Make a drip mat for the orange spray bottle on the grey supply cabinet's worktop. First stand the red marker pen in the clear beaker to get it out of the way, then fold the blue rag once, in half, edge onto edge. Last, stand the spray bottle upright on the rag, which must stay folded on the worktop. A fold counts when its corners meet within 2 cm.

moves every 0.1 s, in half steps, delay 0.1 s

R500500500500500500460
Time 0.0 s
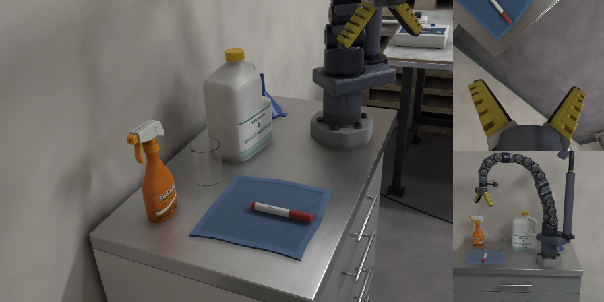C529 R558563443500600501595500532088e561501489

R495506504502506499460
R487516506504514501460
R480526508507524502475
R474534510507532502500
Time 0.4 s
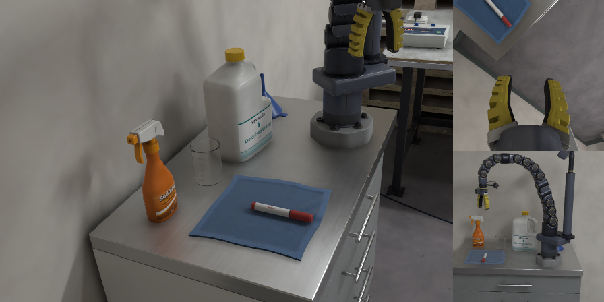C529 R555567444499600504597500522042e560502488

R470538511509538501500
R468540512508538500500
R466540513508538500500
R468538512508538500500
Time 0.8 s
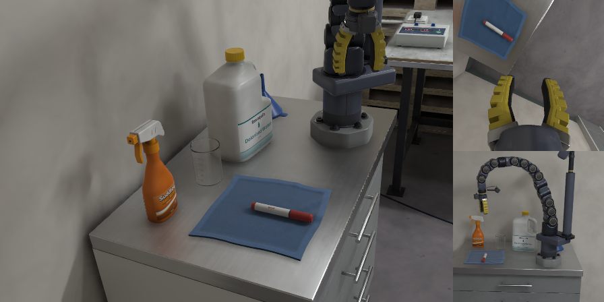C529 R548575447501600510600499495042e555506486

R468538512510538499500
R468540512510538499500
R467540514508536498500
R467538514508536498500
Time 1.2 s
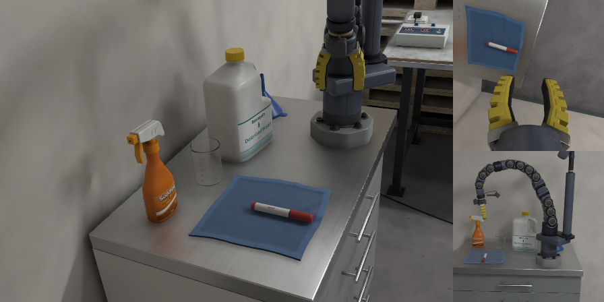C529 R542582449505599515595500470042e551509483

R468538512507538496500
R468540510507538496500
R468540512507538496500
R468538512506538494500
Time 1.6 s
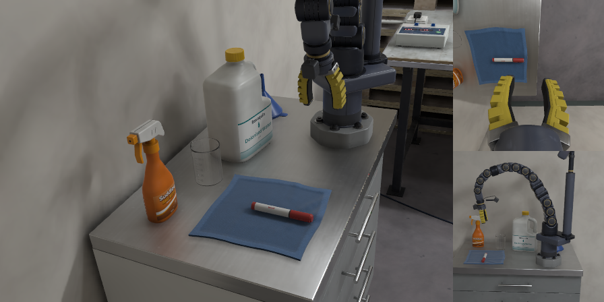C529 R535592452513597519582500442042e541515480

R467538514506538494500
R467540514506536494500
R469540514506536494500
R469540514506538492500
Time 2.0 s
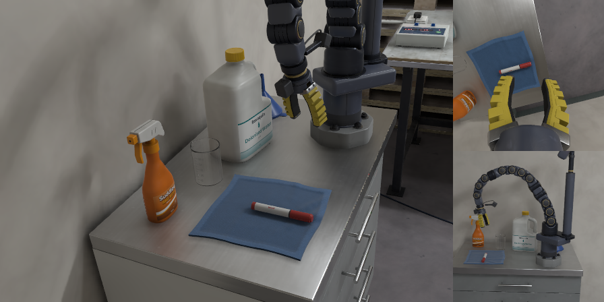C529 R528600455523596518563500422042e531521480

R466540513506538492500
R468538512504538492500
R469538514504538492500
R467540514503538491500
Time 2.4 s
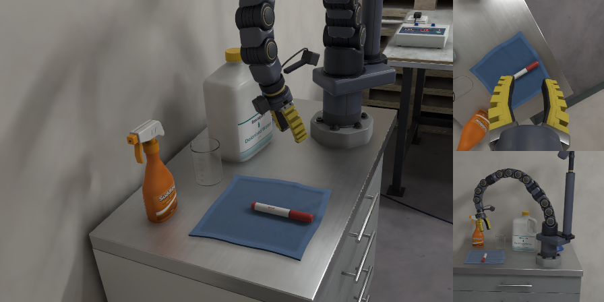C529 R521609458533593513538500407042e520528482

R467540514503538491500
R469540514501538491500
R468538512500536492500
R466540513500536492500
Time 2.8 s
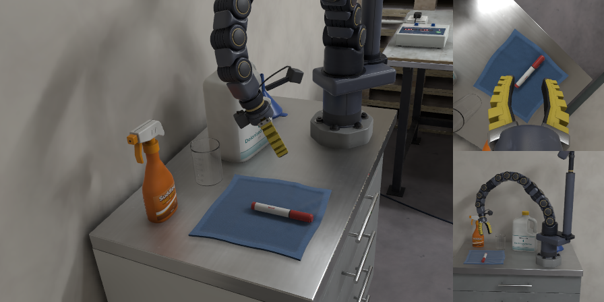C529 R515616460541591506514500401042e511533485

R467540514501538491500
R469538514501538491500
R467538514498538492500
R467540514498538492500
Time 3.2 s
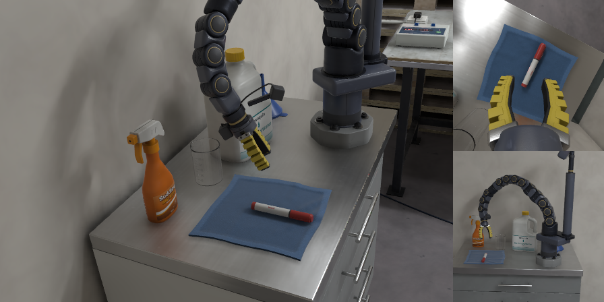C529 R507626463548588491483500402042e499543492

R469540514498536492500
R471536513498534492500
R476528510498528494500
R483520507497520497500
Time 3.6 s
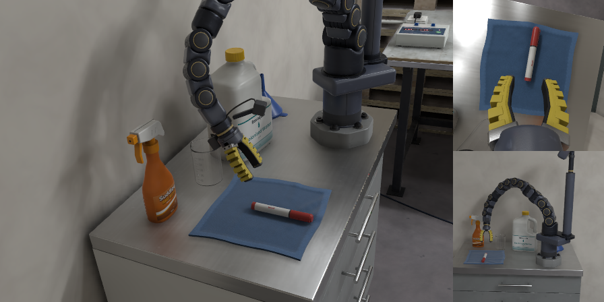C529 R501633466549585478459500409042e492550499

R491510505497510499500
R496504501499504498500
hold
hold
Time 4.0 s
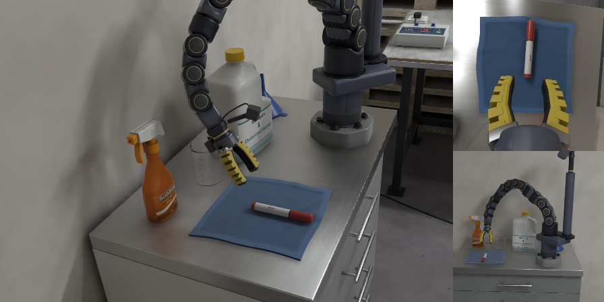C529 R500635466549584475454500411042e491552501

R504504499
R511528495
R518554490500498500500
R520568490
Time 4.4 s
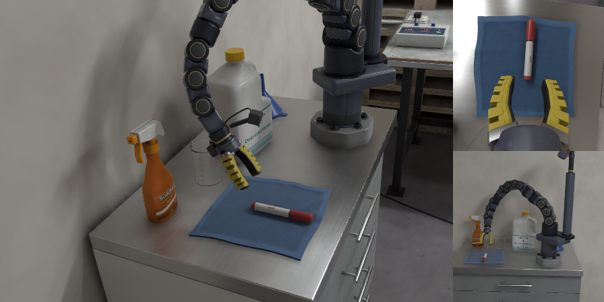C529 R502641465549584475455500411042e491557498

R516566491
R515556493
R510540497
R503522497
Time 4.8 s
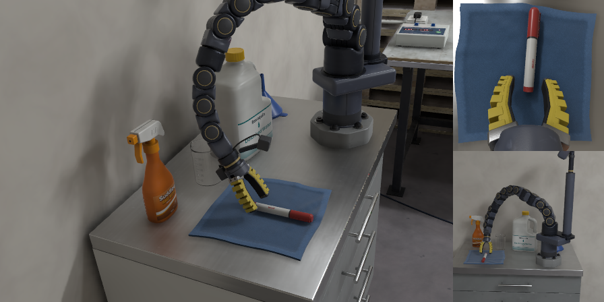C529 R505652464549584475455500411042e492565495

hold
hold
hold
R499500503500498500460
R500500500500498500460
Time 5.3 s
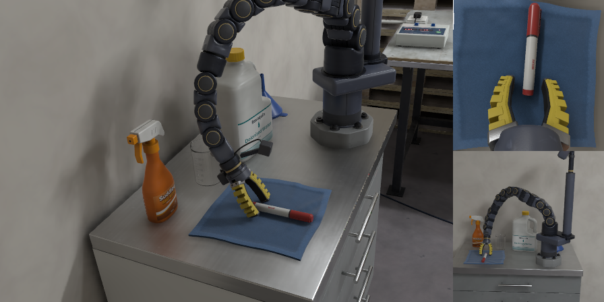C529 R505653464549584475455500411042e492568494

R500500500500500500461
hold
hold
hold
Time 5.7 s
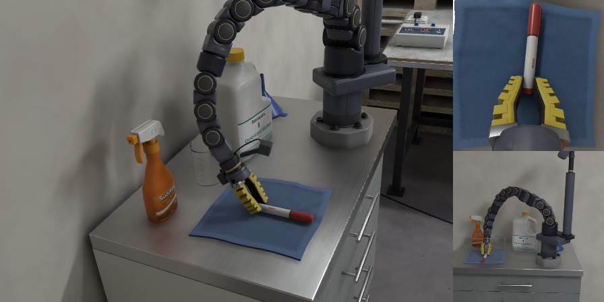C529 R505653464549584475455500411011e492567494

hold
hold
R498468501504500505500
R495434506505500511500
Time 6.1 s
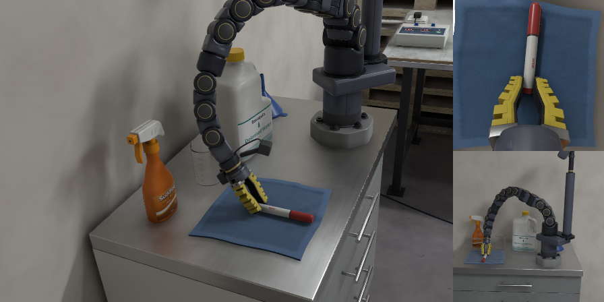C529 R505653464549584476455500411011e492565494

R484412515508502519500
R470408530512502526500
R462414541518502530500
R457428545519502534500
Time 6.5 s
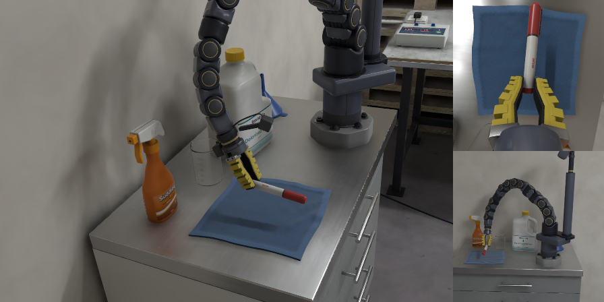C529 R501634469534592482455500411010e497544499

R458434546519502534500
R460438546518502532500
R463438543516504533500
R467442542518502532500
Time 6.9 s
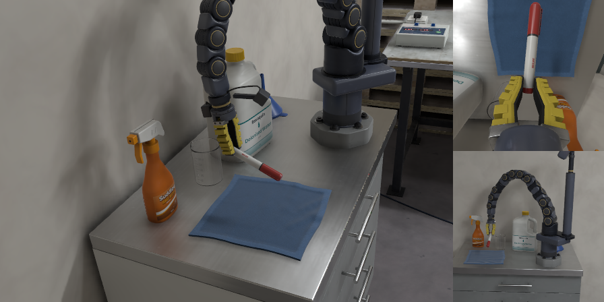C529 R492622478513599493453500412010e504532500

R469442541519502534500
R470444539519502534500
R469446537519502534500
R471450536520502531500
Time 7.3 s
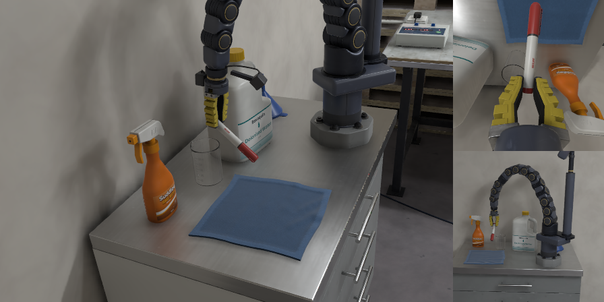C529 R485610487488599506451500413010e517522499

R473452535518504532500
R472458538519504534500
R469470541521502533500
R465484542520502531500
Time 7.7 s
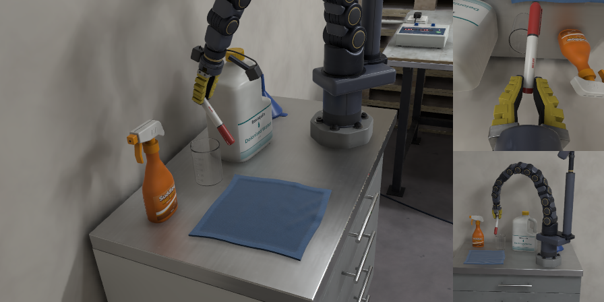C529 R478599496462590522449500414010e532520494

R466502540514502525500
R471514534510502518500
R483510518505500511500
hold
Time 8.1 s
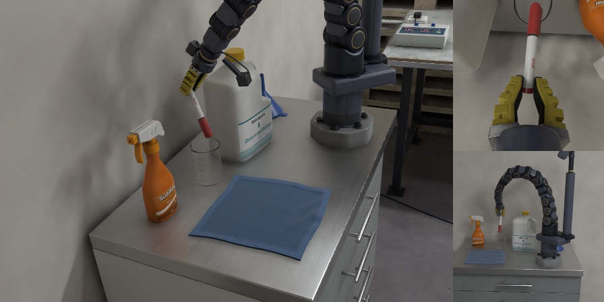C529 R472599503448580531448500414010e533526491

hold
hold
R505528496
R509558495
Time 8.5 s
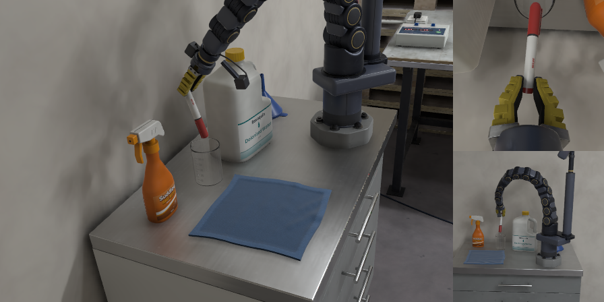C529 R471600504447579532448500414010e534527491

R512580492
R516590491499500498500
R514584491
R512572492
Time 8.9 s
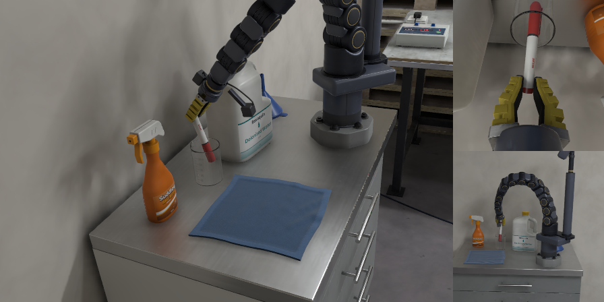C529 R474617503447579532448500414010e533539485

R507550496
R504534499
R500514500
hold
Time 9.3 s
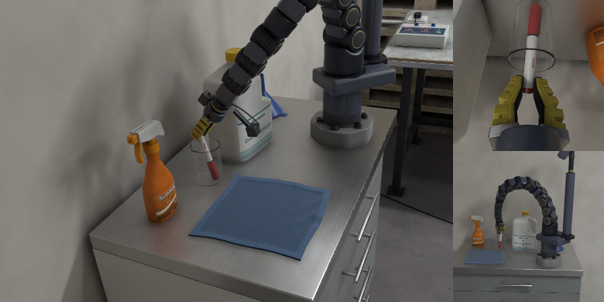C529 R475627502447579532448500414010e532550481

hold
R500500500500500500530
hold
hold
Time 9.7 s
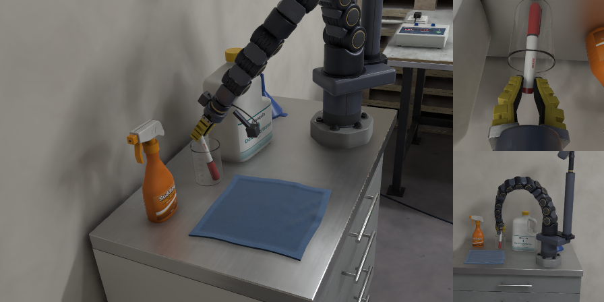C529 R475627502447579532448500414029e532550481

hold
hold
hold
hold
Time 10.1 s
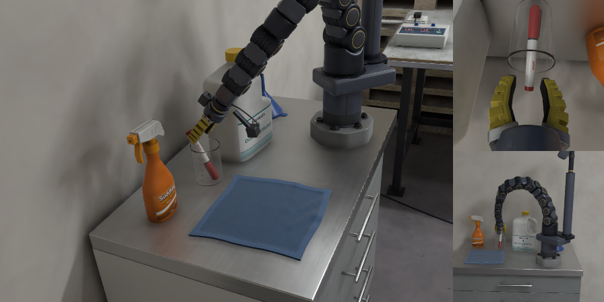C529 R475627502447579532448500414038e532550481

hold
R512474492
R530450482499500498500
R556456472495498491500
R582482466491496484500
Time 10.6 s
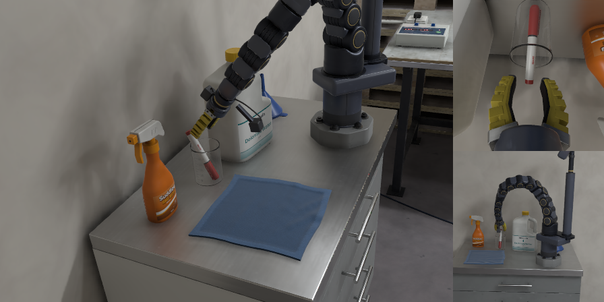C529 R479620499448580531448500414038e538542481

R592510465489496478500
R596530466486496475500
R596540466486496475500
R594542467486496475500
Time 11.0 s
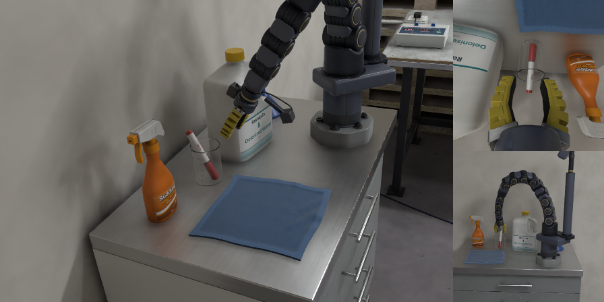C529 R499623492461589522451500413038e544537481

R594542467486496475500
R594540467487496473500
R596540464487494473500
R594540465486494475500
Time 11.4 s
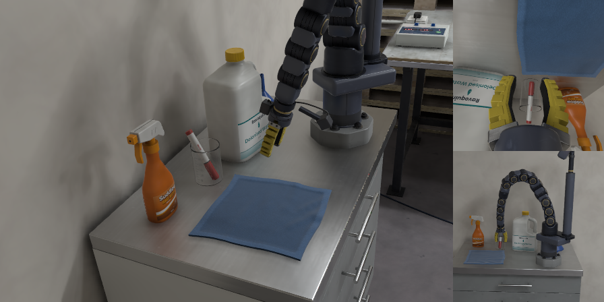C529 R517631486475596513454500411038e546537480

R592540467486496475500
R589540470488496474500
R570532476492496480500
R547522483493498485500
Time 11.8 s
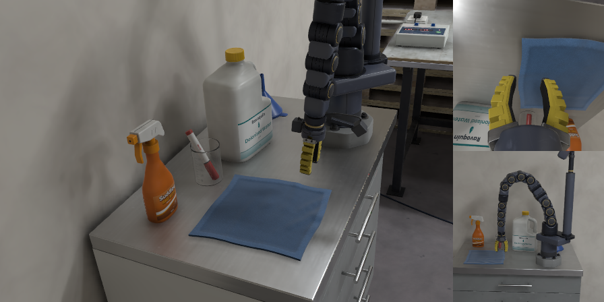C529 R539641478495600502458500409038e545542477

R522510491
hold
R500500500
hold
